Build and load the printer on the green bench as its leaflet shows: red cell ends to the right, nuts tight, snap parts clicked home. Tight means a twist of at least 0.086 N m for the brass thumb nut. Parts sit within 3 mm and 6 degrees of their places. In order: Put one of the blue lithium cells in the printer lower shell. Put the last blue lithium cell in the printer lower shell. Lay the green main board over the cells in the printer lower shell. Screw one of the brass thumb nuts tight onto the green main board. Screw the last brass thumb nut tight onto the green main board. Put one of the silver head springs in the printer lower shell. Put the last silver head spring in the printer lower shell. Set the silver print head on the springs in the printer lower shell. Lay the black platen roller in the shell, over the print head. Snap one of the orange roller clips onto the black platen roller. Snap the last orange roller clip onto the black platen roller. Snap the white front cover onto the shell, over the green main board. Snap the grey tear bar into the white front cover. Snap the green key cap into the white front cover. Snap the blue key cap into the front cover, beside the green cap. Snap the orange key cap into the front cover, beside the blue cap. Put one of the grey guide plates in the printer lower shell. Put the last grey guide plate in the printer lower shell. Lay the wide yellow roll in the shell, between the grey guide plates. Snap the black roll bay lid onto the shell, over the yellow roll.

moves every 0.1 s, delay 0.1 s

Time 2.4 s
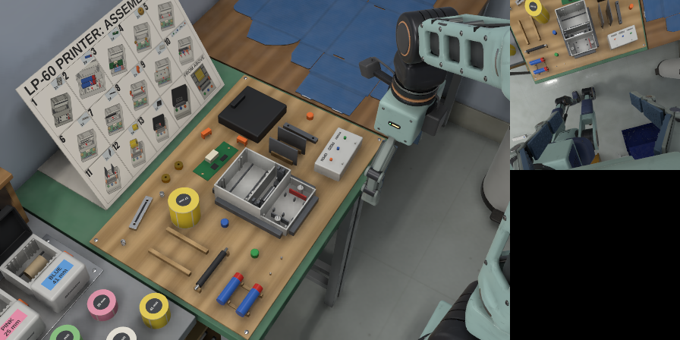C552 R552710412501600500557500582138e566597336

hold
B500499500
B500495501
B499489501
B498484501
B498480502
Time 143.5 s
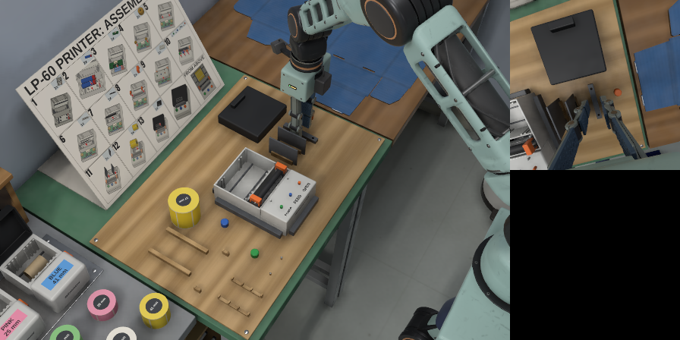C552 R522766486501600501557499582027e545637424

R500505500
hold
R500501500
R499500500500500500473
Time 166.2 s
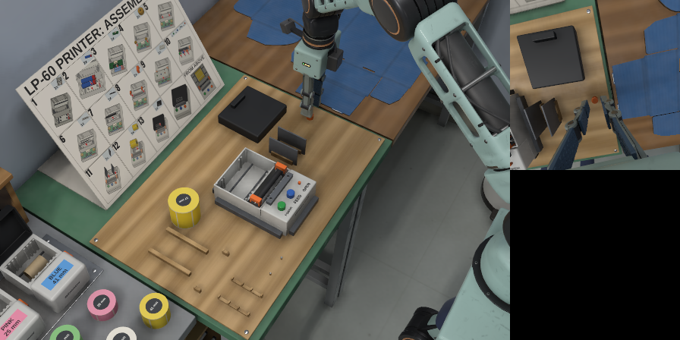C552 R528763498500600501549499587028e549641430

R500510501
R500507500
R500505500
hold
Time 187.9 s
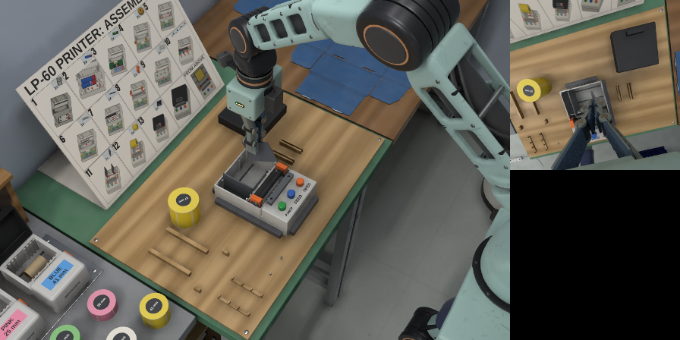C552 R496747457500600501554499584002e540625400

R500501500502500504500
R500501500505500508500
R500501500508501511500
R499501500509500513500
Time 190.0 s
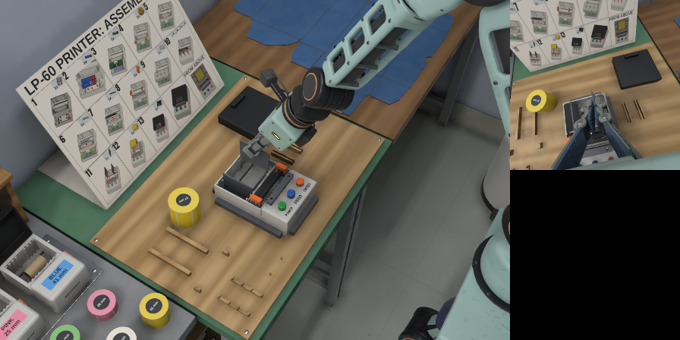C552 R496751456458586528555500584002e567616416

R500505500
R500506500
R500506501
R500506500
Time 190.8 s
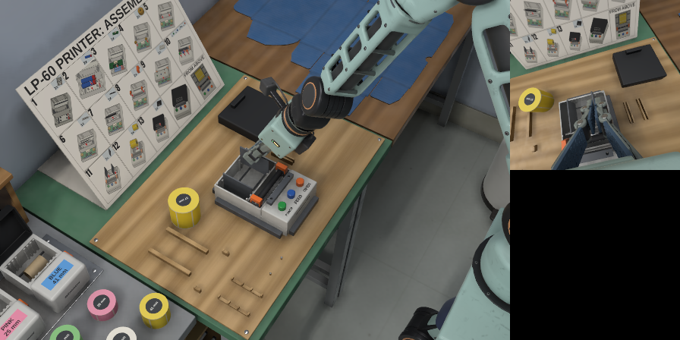C552 R496756457458586528555500584002e566619421

R500505500e504506510
R500506500500500501500e502505507
R500505500e500505505
R500505500e500504505
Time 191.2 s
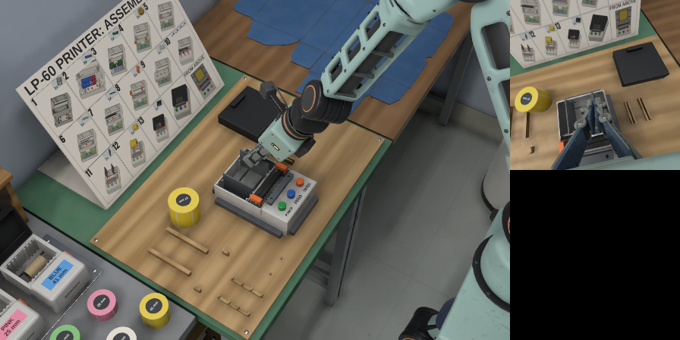C552 R496759457457586528555500584002e567621424

R500505500e499504505
R500505500e499504504
R500503500e500503502
Re500501501
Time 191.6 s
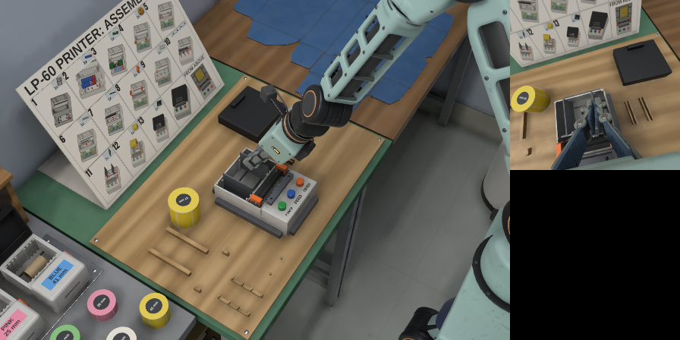C552 R496761457457586528555500584002e567623426

hold
hold
hold
R500500500500500500510
R500500500500500500505
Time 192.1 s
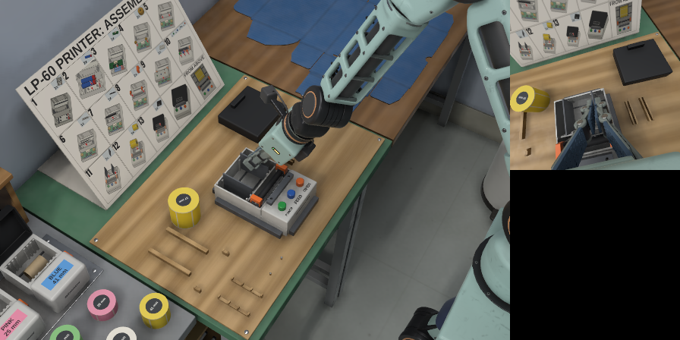C552 R496761457457586528555500584002e567623426

hold
hold
hold
hold
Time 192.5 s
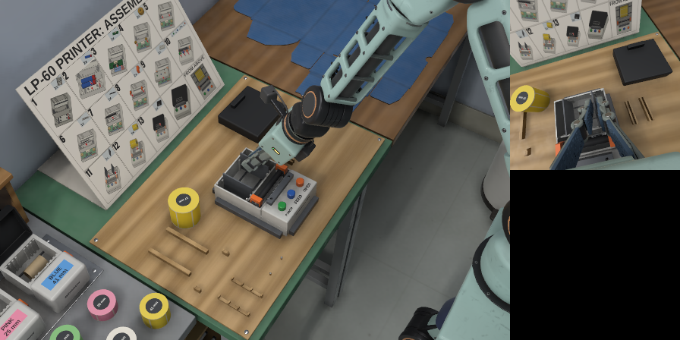C552 R496761457457586528555500584011e567623426

R500491500
R500481500500500499500
R500474499498500497500
R499471499497500495500
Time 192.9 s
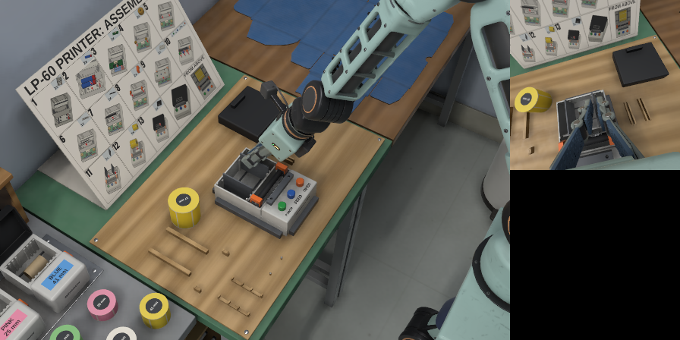C552 R496757457458586528555500584011e567620422

R497475498496500494500
R495483496495502493500
R493488495494503492500
R493489494495503492500e476503470
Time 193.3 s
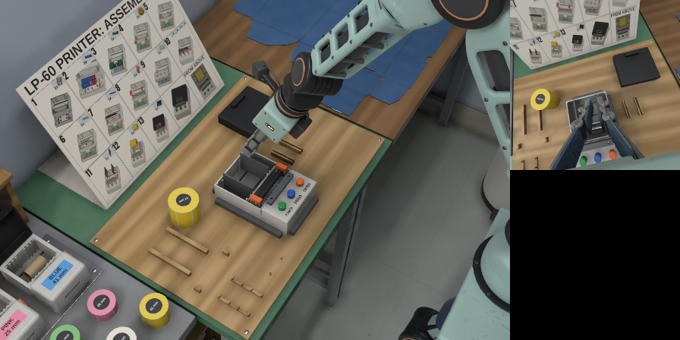C552 R495747455465591523555500583011e557613401

R495491495495503492500e483504481
R491492490494505491519e481508481
R481494479493509490500
R474496471494513492539
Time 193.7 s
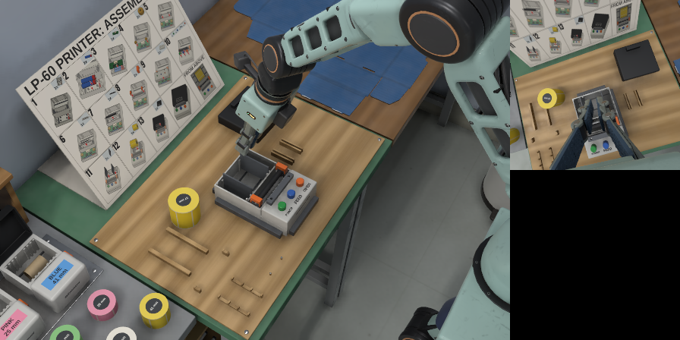C552 R492742452478596516560500580013e548615390

R471499467499516497500
R472502466505518503536
R474505465511518509500
R477509467516517511513
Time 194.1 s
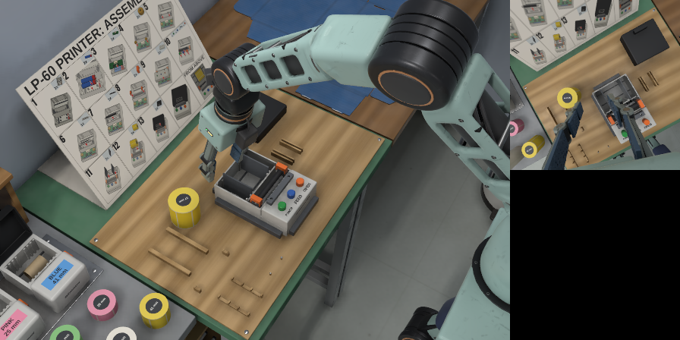C552 R480741438486597518577499564065e540619376

R481513470519516511500
R483516472520513510500
R485520476519511509500
R488521481517508508500
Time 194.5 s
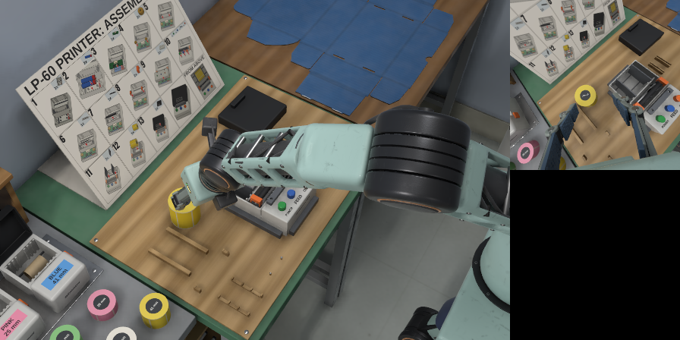C552 R471746424478586547590499544078e535630344

R492522487514505506500
R495520493510503504500
R497515497505501502500
R499510499502500501500
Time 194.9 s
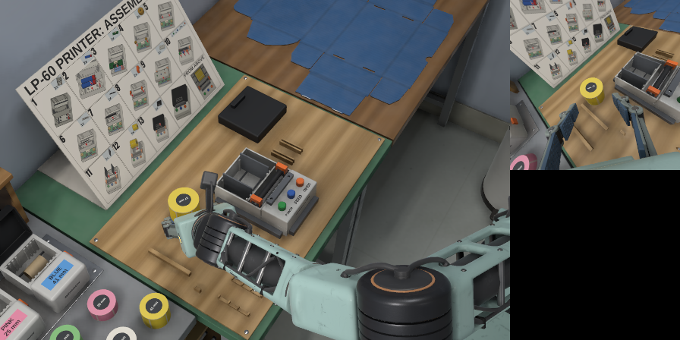C552 R467755417475572565593500536078e533655318

hold
hold
hold
R499504504
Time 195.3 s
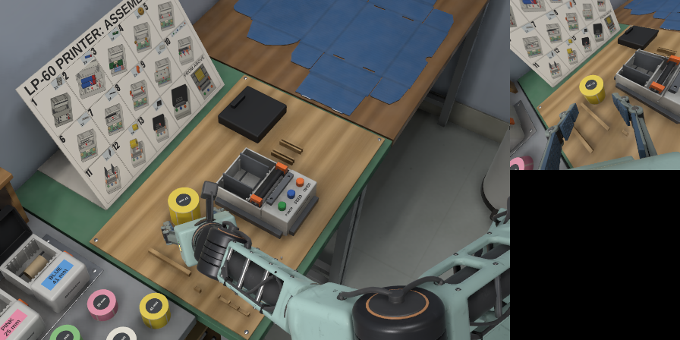C552 R466757417474570567593501536078e533658316

R497509509
R496512513
R495514513
R496512511
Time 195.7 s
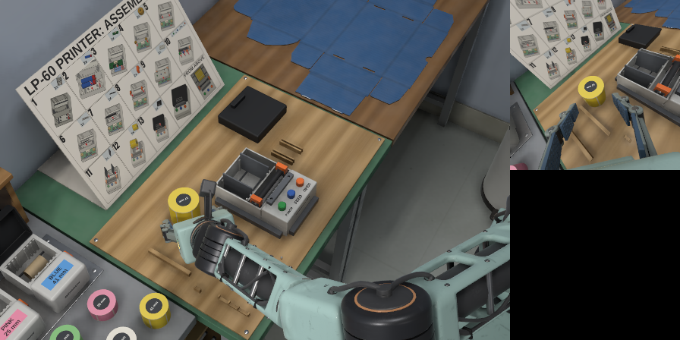C552 R465760421474570567593500536078e530660319

R498508508
R498505504
R499503503
R500502502
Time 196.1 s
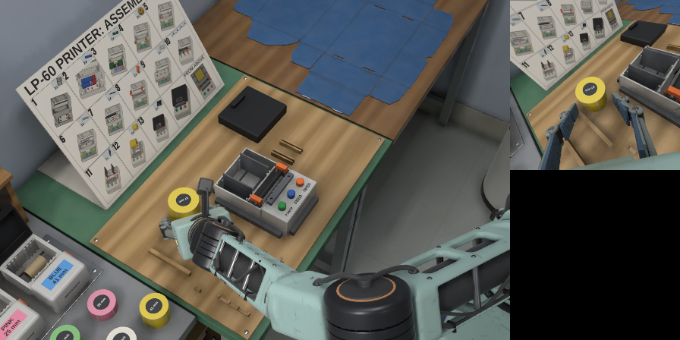C552 R464764424474570566593500536078e526663323

hold
hold
R500500500501500500470
hold
